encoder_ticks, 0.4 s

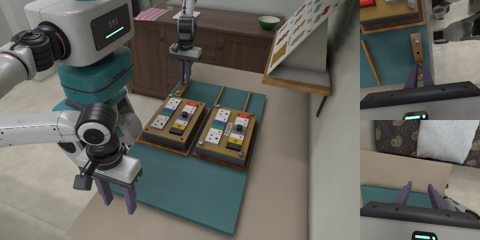R joints 80 79 -78 105 -91 92 -66, 409 -427 100, 0 0 -100, -100 -3 0, 56. L joints 102 64 -115 137 83 -77 -16, 307 244 49, 0 1 -100, -100 -3 0, 14. Torso joints 352. Base. Camera 683 -689 658, -30 71 -64, 92 39 0
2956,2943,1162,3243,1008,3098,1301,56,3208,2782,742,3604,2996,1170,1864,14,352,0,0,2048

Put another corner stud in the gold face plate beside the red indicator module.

2956,2943,1161,3243,1008,3098,1301,56,3230,2788,761,3610,3029,1149,1858,0,352,0,0,2048
